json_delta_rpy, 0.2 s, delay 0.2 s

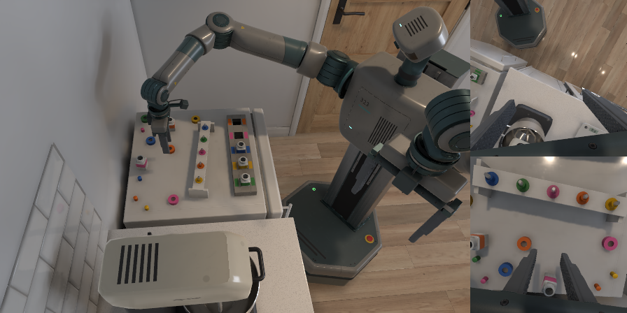R 658 -477 968, -1 1 -100, 62 78 1, 45. L 538 234 1351, 0 0 -100, 0 100 0, 128. Base. Camera 993 278 1940, -41 -45 -79, -77 64 3

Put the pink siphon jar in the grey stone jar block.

{"right": {"position": {"x": 28.7, "y": -15.9, "z": -11.1}, "rotation": {"roll": 0.0, "pitch": 0.0, "yaw": -0.8}}}
